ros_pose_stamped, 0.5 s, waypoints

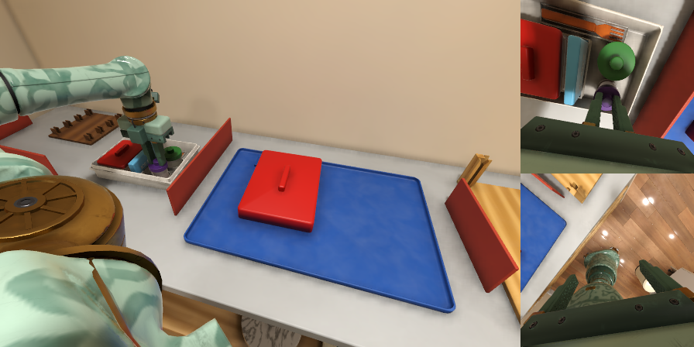R 382 -153 293, 0 0 -100, 0 -100 0, 110. L 258 643 69, 0 1 -100, 61 -79 -1, 18. Base. Head 52 40. Camera 143 65 462, 48 60 -64, 78 -62 0
right_pose: {position: {x: 0.3818, y: -0.1531, z: 0.2929}, orientation: {x: -1.000, y: 0.000, z: 0.000, w: 0.001}}
right_gripper: {position: 0.1100}
left_pose: {position: {x: 0.2583, y: 0.6431, z: 0.0686}, orientation: {x: -0.947, y: -0.322, z: -0.003, w: 0.005}}
left_gripper: {position: 0.0184}
base: {forward: 0.0000, left: 0.0000, turn_left: 0.000}
head: {pan: 0.899, tilt: 0.700}

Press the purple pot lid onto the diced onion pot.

right_pose: {position: {x: 0.3828, y: -0.1515, z: 0.2929}, orientation: {x: -1.000, y: 0.000, z: 0.000, w: 0.000}}
left_pose: {position: {x: 0.2595, y: 0.6428, z: 0.0663}, orientation: {x: -0.947, y: -0.322, z: -0.004, w: -0.003}}
left_gripper: {position: 0.0003}
base: {forward: 0.0002, left: 0.0000, turn_left: -0.001}
